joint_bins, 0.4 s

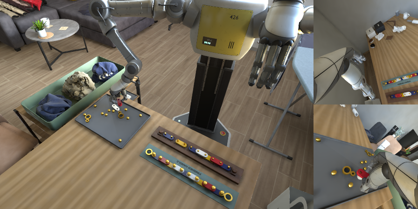R joints 43 88 -110 132 1 -71 145, 376 -467 66, 0 0 -100, 67 -74 0, 8, tips 17 35 122, 18 71 123, 7 48 68, -11 47 60. L joints 100 63 -58 123 83 -96 81, 580 127 582, 0 0 -100, -100 0 0, 104, tips 9 10 133, 25 -112 135, 6 -113 135, -11 -113 131. Torso joints 774. Base. Camera 1056 45 863, -66 -27 -71, -37 93 -1

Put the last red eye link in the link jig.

143 88 128 141 137 90 115 0 128 128 128 128 128 128 128 128 128 128 128 128 129 128 128 127 129 127 128 255 128 128 128 128 128 128 128 128 128 128 128 128 126 128 128 128
